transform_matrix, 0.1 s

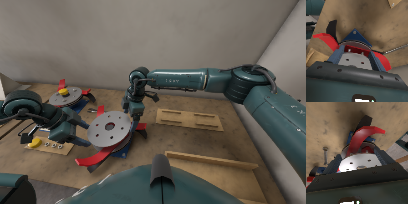R 399 129 141, -15 29 -94, -88 -47 0, 99. L 316 283 138, 15 -28 -95, 88 48 0, 74. Base. Camera 112 5 525, 73 4 -69, 6 -100 0
right matrix: 0.447 -0.882 -0.153 0.399 -0.831 -0.472 0.294 0.129 -0.332 -0.004 -0.943 0.141; gripper: 0.099
left matrix: -0.451 0.880 0.151 0.316 0.833 0.476 -0.282 0.283 -0.320 -0.001 -0.947 0.138; gripper: 0.074
base: 0.000 0.000 0.000

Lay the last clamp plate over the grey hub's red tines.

right matrix: 0.465 -0.870 -0.162 0.394 -0.815 -0.492 0.307 0.134 -0.347 -0.011 -0.938 0.132; gripper: 0.098
left matrix: -0.465 0.868 0.174 0.317 0.819 0.497 -0.287 0.281 -0.336 0.009 -0.942 0.130
